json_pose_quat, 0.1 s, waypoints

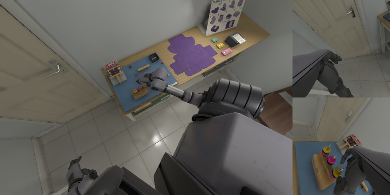R 385 -344 953, 0 0 -100, 99 12 0, 23, tips 15 20 109, 23 72 110, 5 43 74, -11 40 66, -27 38 59. L 390 290 1015, 0 0 -100, -100 0 0, 96, tips 15 12 123, 26 -105 124, 5 -106 125, -16 -106 122, -40 -102 103. Base. Camera 187 -45 1710, 16 -27 -95, -86 -51 0
{"right": {"position": [0.385, -0.344, 0.953], "rotation": [0.001, -0.665, -0.747, 0.000], "gripper": 0.023, "thumb": [0.015, 0.020, 0.109], "index": [0.023, 0.072, 0.110], "middle": [0.005, 0.043, 0.074], "ring": [-0.011, 0.040, 0.066], "little": [-0.027, 0.038, 0.059]}, "left": {"position": [0.390, 0.290, 1.015], "rotation": [0.000, 0.707, -0.707, 0.000], "gripper": 0.096, "thumb": [0.015, 0.012, 0.123], "index": [0.026, -0.105, 0.124], "middle": [0.005, -0.106, 0.125], "ring": [-0.016, -0.106, 0.122], "little": [-0.040, -0.102, 0.103]}, "base": [0.000, 0.000, 0.000]}

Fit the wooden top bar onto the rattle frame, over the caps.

{"right": {"position": [0.385, -0.344, 0.968], "rotation": [0.001, -0.664, -0.748, -0.002], "index": [0.024, 0.072, 0.110], "little": [-0.027, 0.037, 0.059]}, "base": [-0.001, 0.000, 0.000]}
